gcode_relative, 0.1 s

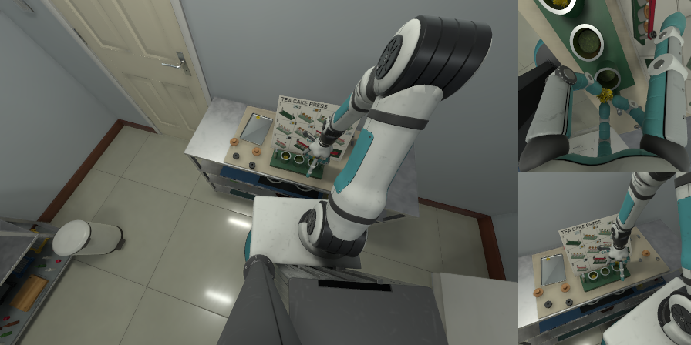R 444 -71 134, 0 0 -100, -7 -100 0, 24, tips 0 -20 132, 104 -34 137, 12 16 132, -12 16 132, -106 -34 135. Base. Camera 0 190 920, 40 2 -91, 6 -100 0

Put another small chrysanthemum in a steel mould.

G91 G1 X0.1 Y0.7 Z-11.4 A0.0 B0.0 C0.0 S22.8
